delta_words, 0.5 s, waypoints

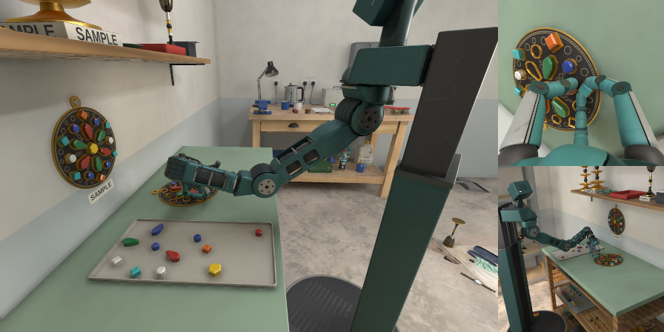R -191 448 763, 5 90 43, -10 43 -90, 18, tips 0 -15 150, 15 8 152, -17 10 152. Base. Camera 478, 0 40 92, 100 0 0

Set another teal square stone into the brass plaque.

R down 4 tipaway 0 open 11t500491502i506503500m496502500 B500500500
